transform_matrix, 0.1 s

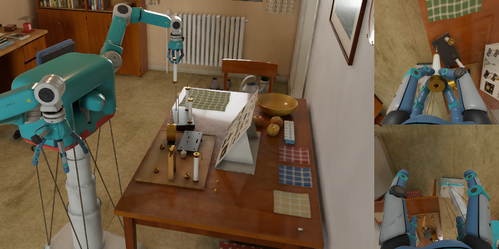R 359 -482 1209, -1 0 -100, -76 65 1, 126, tips 0 -73 123, 72 0 123, 0 72 123, -72 0 123. L 201 689 1103, -1 0 -100, 73 68 -1, 15, tips 0 14 122, 14 0 122, 0 -14 122, -14 0 122. Base. Camera 1064 -1227 1847, -33 81 -48, 92 39 2
right matrix: -0.647 -0.762 -0.007 0.359 -0.762 0.647 0.002 -0.482 0.003 0.007 -1.000 1.209; gripper: 0.126; thumb: 0.000 -0.073 0.123; index: 0.072 0.000 0.123; middle: 0.000 0.072 0.123; ring: -0.072 0.000 0.123
left matrix: -0.684 0.729 -0.009 0.201 0.729 0.684 -0.004 0.689 0.003 -0.009 -1.000 1.103; gripper: 0.015; thumb: 0.000 0.014 0.122; index: 0.014 0.000 0.122; middle: 0.000 -0.014 0.122; ring: -0.014 0.000 0.122
base: 0.000 0.000 0.000

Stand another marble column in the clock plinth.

right matrix: -0.647 -0.762 -0.008 0.360 -0.762 0.647 0.002 -0.483 0.003 0.007 -1.000 1.209
left matrix: -0.684 0.729 -0.009 0.201 0.729 0.684 -0.003 0.692 0.004 -0.009 -1.000 1.101; gripper: 0.000; thumb: 0.000 0.004 0.117; index: -0.004 0.000 0.112; middle: 0.000 0.002 0.113; ring: 0.004 0.000 0.113
